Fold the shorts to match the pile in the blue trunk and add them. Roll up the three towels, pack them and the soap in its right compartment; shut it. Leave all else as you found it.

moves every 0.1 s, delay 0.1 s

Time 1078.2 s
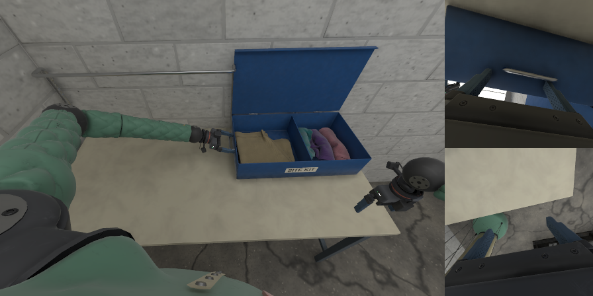C550 R630659314500600500600500504110e692567210 L515689418593536504496500600110e374599358 E520549

hold
hold
hold
hold
hold
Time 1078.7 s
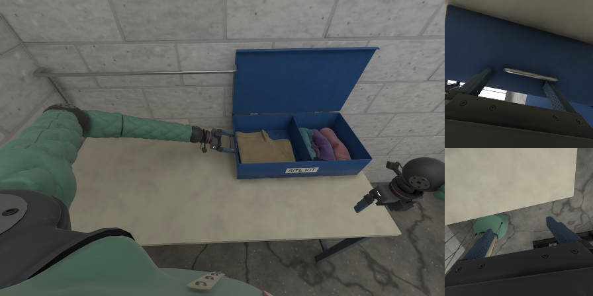C550 R630658314500600500600500504110e692567210 L516688418593535504496500600110e375599358 E520549

hold
hold
hold
hold
hold
hold
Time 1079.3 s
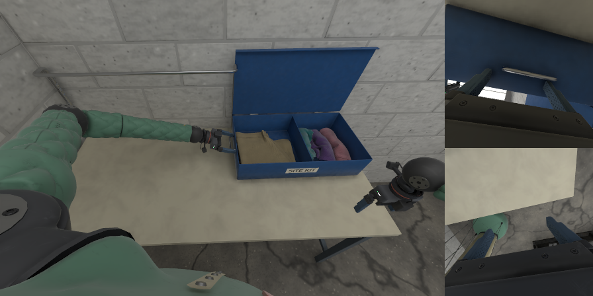C550 R630658314500600500600500504110e692567210 L516688418593535504496500600110e375599358 E520549

hold
hold
hold
hold
hold
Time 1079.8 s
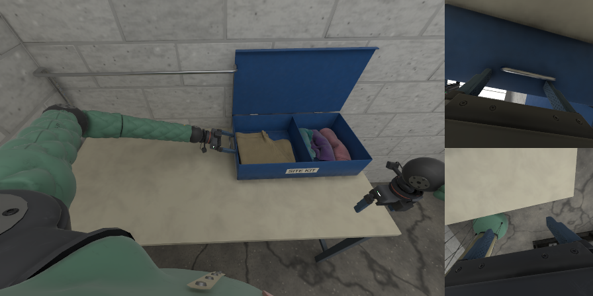C550 R630658314500600500600500504110e692567210 L516688418593535504495500600110e375599358 E520549

hold
hold
hold
L507498498
hold
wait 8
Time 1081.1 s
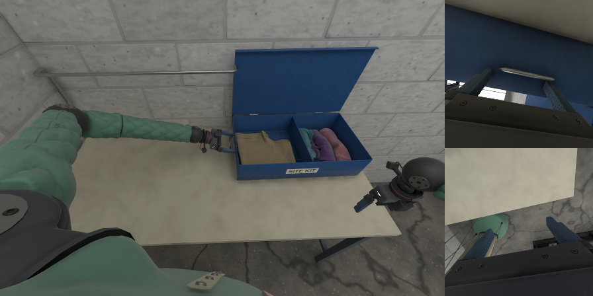C550 R630658314500600500600500504110e692567210 L515688418593535504495500600110e375599358 E520549

hold
hold
hold
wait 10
R497484510501505500492 L501496499
R494470522503510500484 L495494501500500499500
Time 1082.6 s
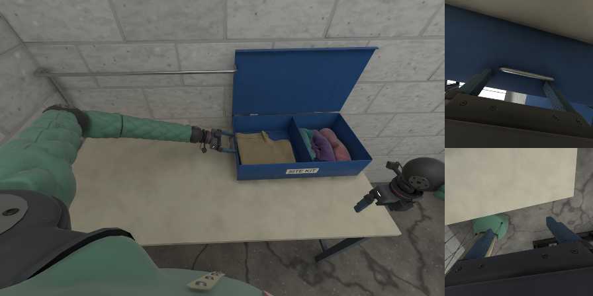C550 R630658314500600500600500504110e693567210 L515689418593535504495500600110e375599358 E520549

R492462529503512501500 L490494504
R491462530503512501491 L486495507500500499500
R490461529503512500500 L487496513
R489462530503512500492e499493530 L490497519500500499500
R490464531503512501500 L495497524
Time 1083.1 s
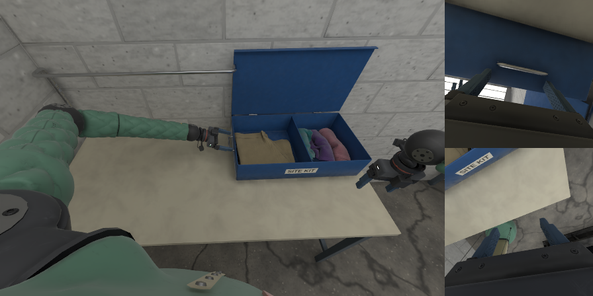C550 R625642328499600505599501484085e691565219 L511687421594534504495500600110e372598357 E520549

R490467532503513501493 L497498526
R491470534503514501500 L499498528
R490473535503514502493 L499498528
R490476537502514502500 L498498528
R490479537502514502492e491498541 L498499524
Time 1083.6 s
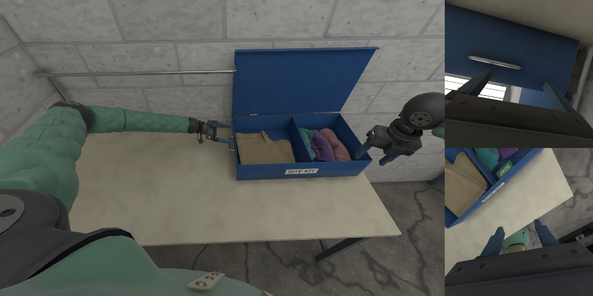C550 R621626345499600510592505462063e690562233 L509686435594534504496500600110e379598361 E520549

R489479538502514502500e491496540 L498498515
R489479537503514502493 L499498505
R489479538502515502500
R490479538502515502493
R490480539502514502500
